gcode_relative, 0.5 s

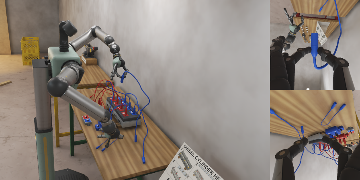R 283 -476 180, 40 56 -73, -80 60 1, 34, tips 0 -26 144, 23 102 129, 0 25 146, -23 103 129. L 416 -220 497, 1 -76 -65, 100 1 1, 11, tips 0 14 145, 23 -77 146, 0 -15 146, -23 -77 146. Base. Camera -190 -1623 1026, 42 82 -38, 90 -42 9

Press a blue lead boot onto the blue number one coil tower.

T1 G91 G1 X-0.1 Y-0.2 Z-0.1 A0.0 B0.0 C0.0 S34.1
T2 G91 G1 X0.0 Y-0.7 Z0.4 A0.2 B0.1 C0.0 S0.2
